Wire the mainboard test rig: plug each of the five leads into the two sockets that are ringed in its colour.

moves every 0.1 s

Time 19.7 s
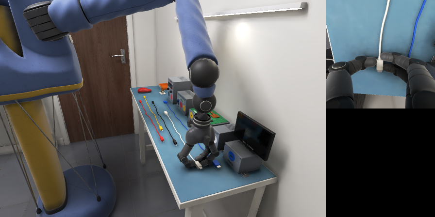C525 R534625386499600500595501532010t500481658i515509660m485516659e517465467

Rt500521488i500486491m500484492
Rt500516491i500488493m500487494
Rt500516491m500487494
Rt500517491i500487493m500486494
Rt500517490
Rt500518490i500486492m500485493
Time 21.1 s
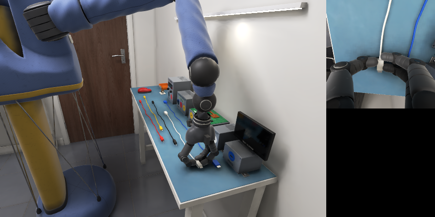C525 R534623386499600500593500536007t500483658i515509659m485516659e517465468

R499478508500484500500
R498475513500480499500
R498476521501476499500
R497481528501474500500
R498486535501472500500
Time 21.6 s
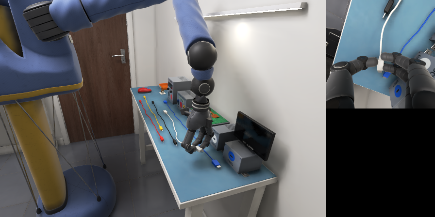C525 R534613397500600501571499570007t500483658i515509659m485516659e515460480

R497492538501472500500
R497496540501472500500
R497499539501473500500
R498501540501472500500
R498503540501472500500
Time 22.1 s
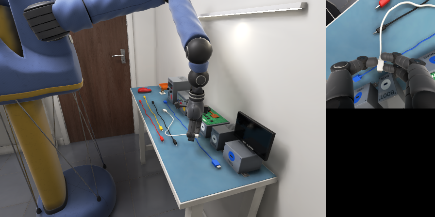C525 R533612417499600502527498596007t500483658i515509659m485516659e510463500

R500504539501472500500
R502505537501473500500e492510526
R506504532502475499500
R509503526502478499500
R509502516501482500500
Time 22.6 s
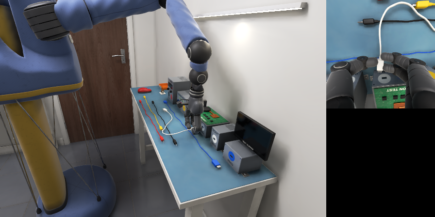C525 R537615434498600504482496598007t500483658i515509659m485516659e505467515

R508500509500487500500
R504498504
R500498502501498499500
hold
hold
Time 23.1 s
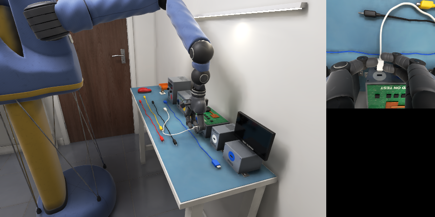C525 R539615435499600504473496596007t500483658i515509659m485516659e505468516

hold
hold
hold
R499498500499500500500
hold
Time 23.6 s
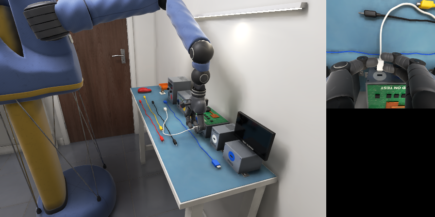C525 R539615435498600503473496596007t500483658i515509659m485516659e505468517

R500498501
R502498501
R503498501
R502498501
R502498501
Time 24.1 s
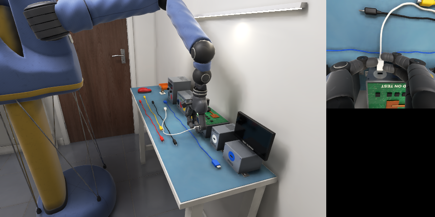C525 R540615436498600503474496596007t500483658i515509659m485516659e505469517

R503498502
R504498502
R503498502
R503498501
R504498502
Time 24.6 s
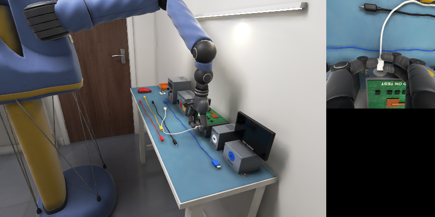C525 R542615436498600503474496596007t500483658i515509659m485516660e505469517

R505498502
R506498502
R507498502
R507498502
R507498502500500500500
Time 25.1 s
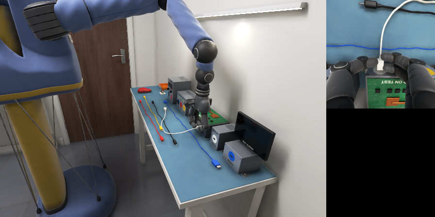C525 R543615437499600503473496596007t500483658i515509659m485516660e505469516

R508498503
R508498503
hold
hold
R504498502
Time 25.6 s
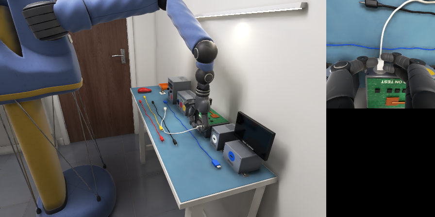C525 R543615437499600504472496596007t500483658i515509659m485516660e505469516

R501498501
R498498500
R496498500
hold
R497498500
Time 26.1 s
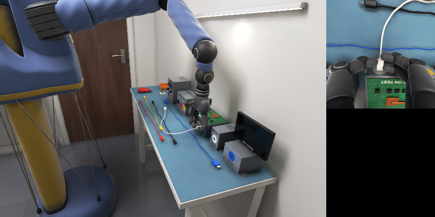C525 R543615437499600504472496596007t500483658i515509659m485515660e505469517

R497498500500501501500t500523485i500481489
hold
Ri500482489
Rt500517490i500489493m500487493
Rt500504497i500502498m500498498
Rt500495500i500512500m500505500
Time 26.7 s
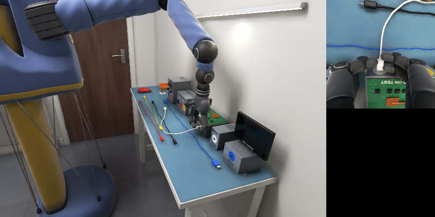C525 R543615437498600504473496596008t500482658i515509659m485516660e505469516

Rt500493501i500514501m500506500
Rt500493501i500513501m500506500
Rt500496500i500505500
Rt500499500i500501500m500501500
Rt500501500
hold
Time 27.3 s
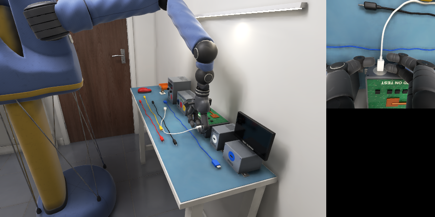C525 R543615436498600504473496596024t500476659i515523660m485523660e505469516

hold
hold
R497492499
R494485498500499500500
R490480495500494499500
R484479491500488499500
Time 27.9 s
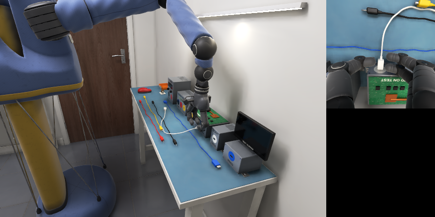C525 R541611435498600504470496595024t500476659i515523660m485522660e504466517

R478476482499481499500
R473475473499477500500
R470476466499476500500e506497486
R469478463499475499500e508497481
R469480462499475499500
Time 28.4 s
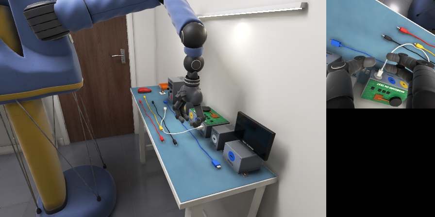C525 R527599421499600502435498576024t500476659i515523660m485522660e504462514

R470482463499475499500
R477486472499478500500
R484490481499482500500
R491494492499489500500
hold
